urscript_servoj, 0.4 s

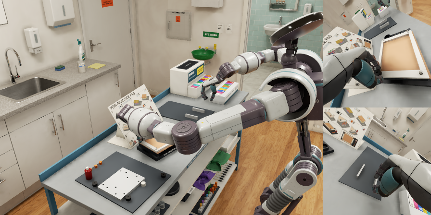R joints 97 71 -94 128 -135 66 -109, 599 -280 163, 0 1 -100, 100 -5 0, 24, tips 21 35 153, 30 80 155, 6 80 154. L joints 82 48 -72 70 108 -65 -65, 792 303 86, 2 1 -100, -23 97 0, 20, tips 28 -39 153, 34 -83 155, 7 -75 153. Torso joints 530. Base. Camera -115 1495 1023, 48 -76 -44, -85 -52 -3
servoj([1.6915, 1.2341, -1.6471, 2.2413, -2.3485, 1.1594, -1.8997]) # right
rq_move(203) # right
set_thumb([0.021, 0.035, 0.153]) # right
set_index([0.030, 0.080, 0.155]) # right
set_middle([0.006, 0.080, 0.154]) # right
servoj([1.4342, 0.8301, -1.2627, 1.2234, 1.8841, -1.1419, -1.1384]) # left
rq_move(213) # left
set_thumb([0.028, -0.039, 0.153]) # left
set_index([0.034, -0.083, 0.155]) # left
set_middle([0.007, -0.075, 0.153]) # left
set_torso([0.530])
set_base([0.000, 0.000, 0.0000])

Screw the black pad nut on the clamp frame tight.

rq_move(202) # right
servoj([1.4348, 0.8309, -1.2647, 1.2280, 1.8823, -1.1442, -1.1342]) # left
rq_move(177) # left
set_thumb([0.022, -0.031, 0.153]) # left
set_index([0.033, -0.088, 0.154]) # left
set_middle([0.009, -0.087, 0.154]) # left
